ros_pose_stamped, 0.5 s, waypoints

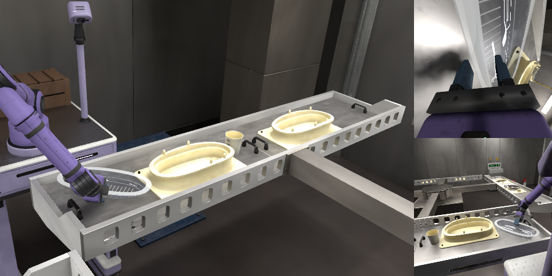R 686 26 935, -48 53 -69, -46 51 72, 45. Camera 1899 -543 1850, -67 59 -45, 64 77 7
pose: {position: {x: 0.6858, y: 0.0257, z: 0.9350}, orientation: {x: 0.331, y: -0.859, z: -0.365, w: 0.141}}
gripper: {position: 0.0447}

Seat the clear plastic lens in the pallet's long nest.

pose: {position: {x: 0.6855, y: 0.0258, z: 0.9352}, orientation: {x: 0.329, y: -0.859, z: -0.366, w: 0.139}}
gripper: {position: 0.0000}
